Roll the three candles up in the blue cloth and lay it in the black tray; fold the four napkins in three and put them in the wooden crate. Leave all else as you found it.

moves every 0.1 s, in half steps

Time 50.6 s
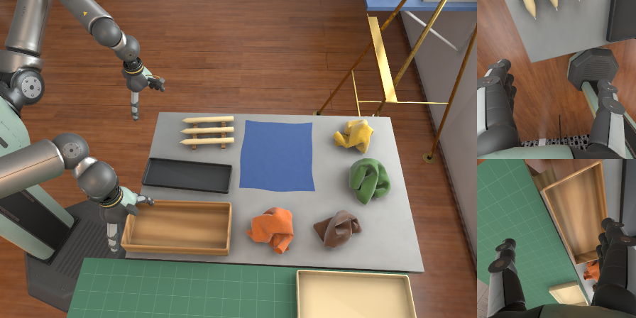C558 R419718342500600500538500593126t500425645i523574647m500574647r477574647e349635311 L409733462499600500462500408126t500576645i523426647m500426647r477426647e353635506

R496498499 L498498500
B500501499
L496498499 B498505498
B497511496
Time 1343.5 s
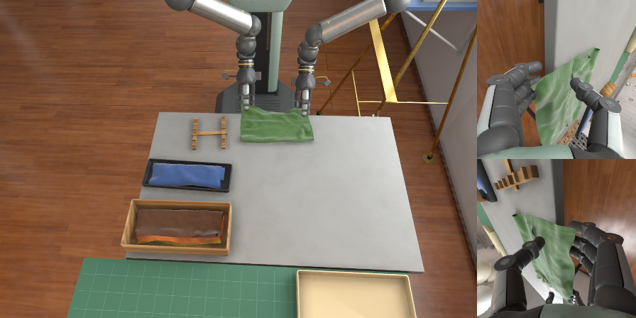C558 R499767484499575433505566575036t500473645i523526646m500526647r477526647e447666516 L553771478492571430495430429041t500530645i523471647m500471646r477471647e625679522

R500500506t500503500m500498500r500498500 L499490508504500500500t500499500i500501500m500501500r500501500
R500500506t500506498i500498499m500496499r500497499 L498488506t500497500i500504500m500503500r500504500
R498500506t500501500i500500501m500499500r500499500 L498490504504500500500t500496500i500505500m500505500r500505500
R498500506t500504499i500498500m500498500r500498500 L498492506t500496500i500505500r500505500
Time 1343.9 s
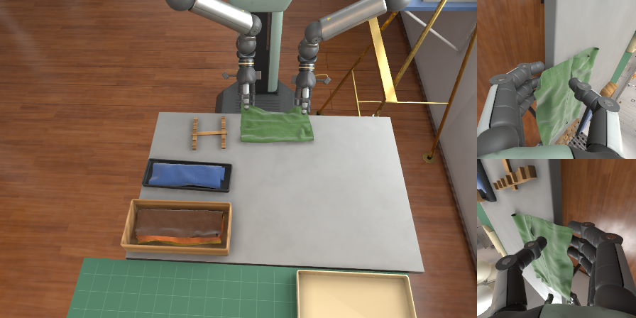C558 R499768485499575433505567574030t500476644i523525646m500523646r477524646e447666516 L553769479492573432495432427036t500527645i523474647m500474646r477475647e625677522

Rt500499500m500501500r500500501 L498492504t500496500i500505500m500505500r500505500
R500500504t500499501 L498494504502500500500t500498500i500501500m500501500r500501500
R500498504 Lt500496499i500503499m500502499r500502499
Lt500500501i500502500m500501500r500501500
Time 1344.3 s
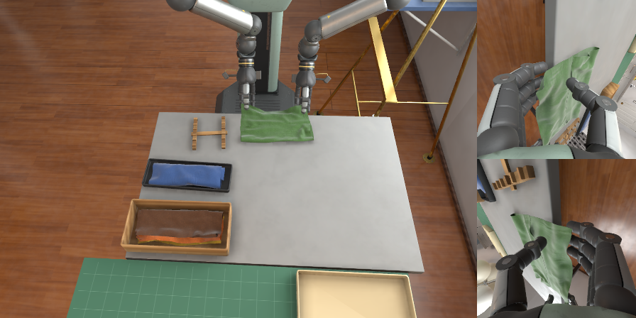C558 R499768485499575433505566575031t500475645i523524646m500524646r477524647e448666516 L553768480492574433495433426028t500524644i523478647m500478646r477478646e625677523

Rr500500499 Lt500499500i500501500m500500501
Lt500494498i500503499m500503499r500503499
Rm500499500 Lt500499500i500501500m500501500r500501500
R498500500 Lt500497500i500502500m500502500r500502500
Rr500499500 Lt500493498i500504499m500504499r500504499
R498500498 L498498500t500501501i500499501m500500501r500499501
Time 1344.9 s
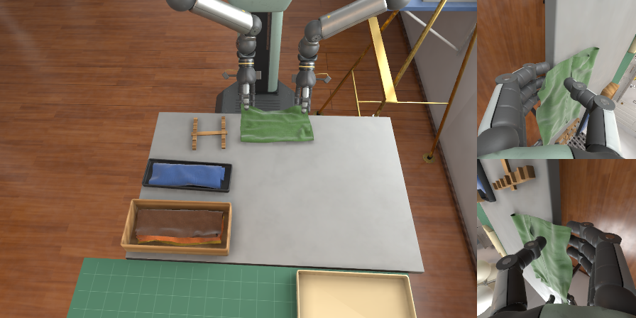C558 R499768485499575433505566575031t500475645i523523646m500523646r477524646e448666516 L553768480492574433495433426021t500520644i523482646m500481646r477481646e625677523

R498500496t500501499i500499500m500499500 Lt500502501i500499501r500499501
R498500496t500503499 Li500498501r500498501
R498500496498500500500t500507499i500498500m500498500r500498500 L498498500i500499500
R498500494t500501500i500501500m500501500r500501500
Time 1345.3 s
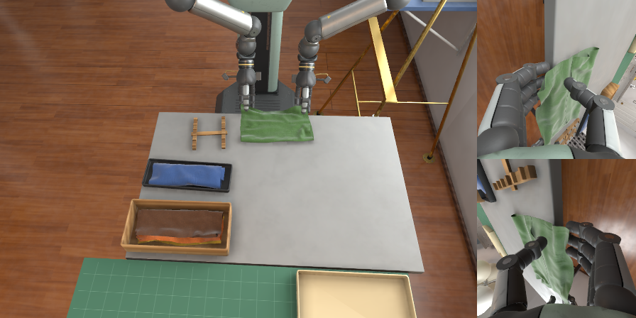C558 R499768484499574433505567574027t500477644i523523646m500522646r477522646e447666516 L553768479492574433495433426024t500521645i523481647m500480647r477480647e625677523

R498500494t500503499i500498500m500498500r500498500 L498500500500498498500m500501500
R498500494t500498500i500499500m500499500r500499500
R496500494 L498498500500500500500
R498500496t500501500
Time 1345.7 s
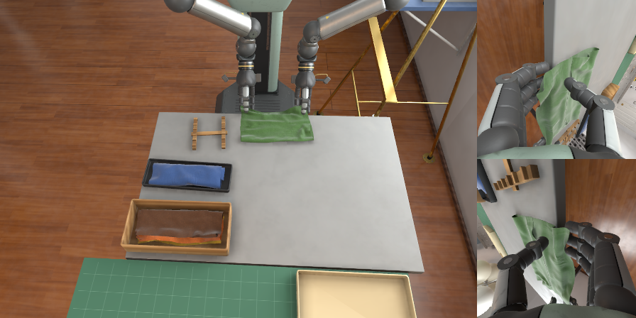C558 R499769482499574433505567574026t500478644i523521646m500521646r477521646e446667516 L553769479493574433495433426023t500521645i523480647m500480647r477480647e624677522

R498500498t500505499i500498500m500498500r500499500 L500498500
R498500498500498500500t500500501i500500501m500500501r500500501
R498500498t500503500i500498500m500498500r500498500
Rt500497501i500500501m500501500r500500501e502498500
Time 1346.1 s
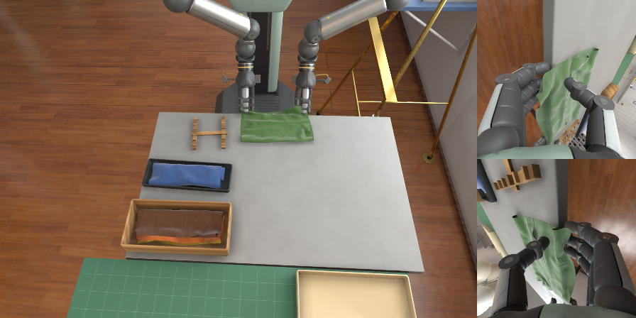C558 R498769481499574433504567574023t500480644i523521647m500521647r477521647e445667516 L553769479492574433495433426023t500521645i523480647m500480647r477480647e625677522

Ri500500499m500500499r500499500 L498498502
Ri500501500m500501500r500501500
hold
Lt500499500i500502500m500503500r500502500
L498498504t500495500i500505500m500506500r500506500
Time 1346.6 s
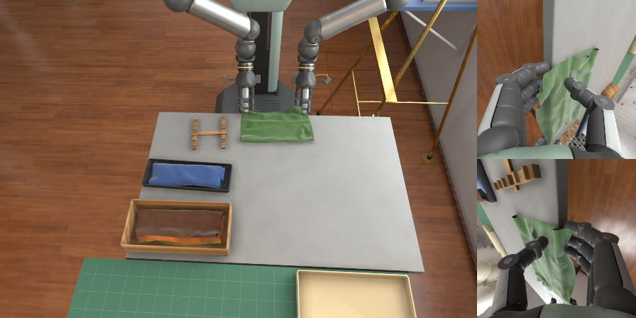C558 R498769481499574433504567574026t500478645i523521647m500521646r477521647e445666516 L553769479492574433495433426021t500521645i523481647m500482647r477481647e625677522

Li500505500m500506500
L498500506t500495500i500505500m500506500r500506500
Lt500495500i500505500m500506500r500506500
L498500506t500495501i500505500m500506500r500506500
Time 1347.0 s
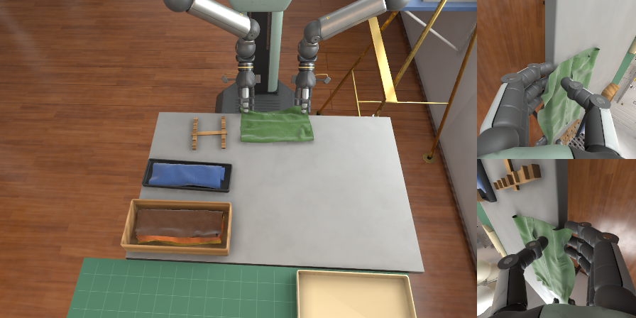C558 R499769481499574433504567574026t500478645i523521647m500521646r477521647e445666516 L553769479492574433495433426008t500515645i523487647m500489647r477488647e624677522

L498500506t500495501i500506500m500506500r500506500
L498500506t500495500i500506500m500507500r500506500
L500500506t500494500i500506500m500507500r500506500
Lt500494499i500506499m500507499r500506499
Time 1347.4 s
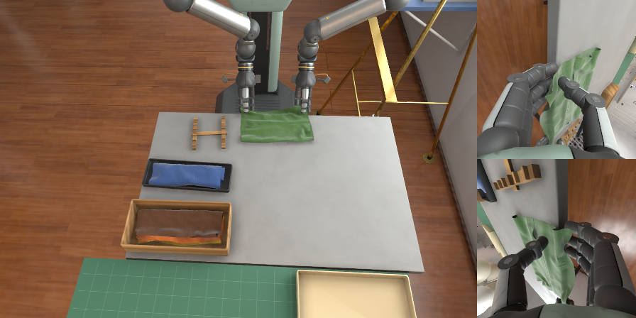C558 R498769481499574433504567574026t500478645i523521647m500521646r477521647e445666516 L553769480492574433495433426000t500511646i523494647m500494648r477495647e624677522

Lt500493499i500506499r500506499
Lt500497499i500503500m500505498r500502500
Lt500491496i500502499m500508497r500503499
Lt500485493i500505498m500512495r500506498
Lt500481490i500507496m500515493r500508496
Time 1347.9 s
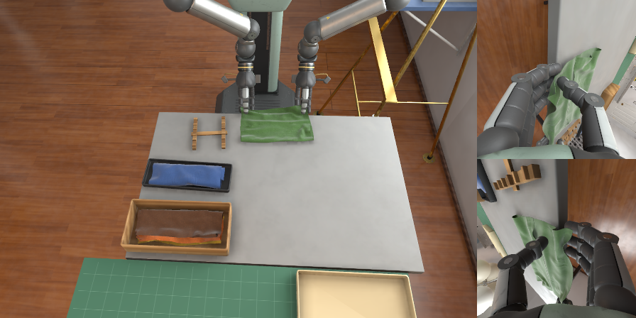C558 R499769481499574433504567574026t500478645i523521647m500521646r477521647e445666516 L553769480492574433495433426000t500509646i523499646m500494649r477500646e625677522

hold
hold
Lm500516493
hold
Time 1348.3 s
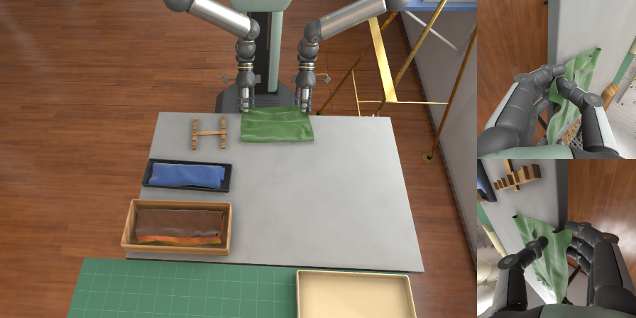C558 R499769481499574433504567574026t500478645i523521647m500521646r477521647e445666516 L553769480492574433495433426000t500507645i523504643m500493649r477506643e625677522

R500498502500502502500 L498496502
Rt500498500i500501500m500501500r500501500 L498494504
R500500500500504504500 L498492504
R498502500500504504500t500497500i500502500m500502500r500502500 L496492506
